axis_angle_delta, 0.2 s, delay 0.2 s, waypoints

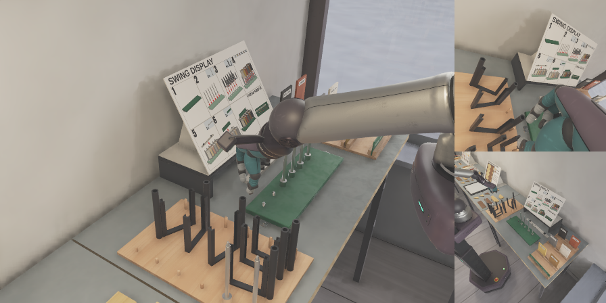R 494 74 260, 6 -4 -100, 52 -85 6, 13, tips 15 27 124, 15 66 125, 6 44 75, -10 41 66, -22 39 59. Base. Camera 393 773 773, 17 -83 -53, -98 -21 1

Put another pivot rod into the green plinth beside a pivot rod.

position: 1.2 6.4 -1.0; rotation: -0.02 0.21 0.98 12.2; gripper: 1.3; thumb: 0.0 0.0 0.0; index: 0.0 0.0 0.0; middle: 0.0 0.0 0.0; ring: 0.0 0.0 0.0; little: 0.0 0.0 -0.1
base: 0.0 0.0 0.0
